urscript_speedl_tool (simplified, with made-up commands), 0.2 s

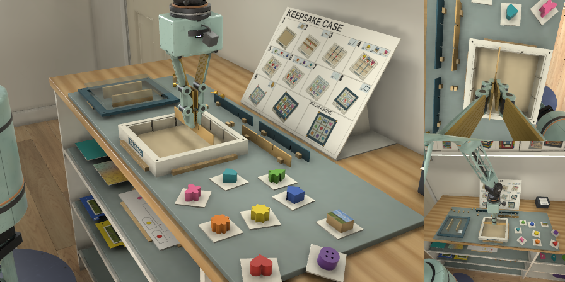R -47 468 1129, 0 100 0, -88 0 -48, 2. Base. Camera 546, 0 43 91, 100 0 0

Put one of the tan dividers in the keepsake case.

speedl(in_tool([-0.001, -0.008, 0.000, 0.00, 0.00, 0.00]), a=5)
rq_move(255)
set_base([0.000, 0.000, 0.00])
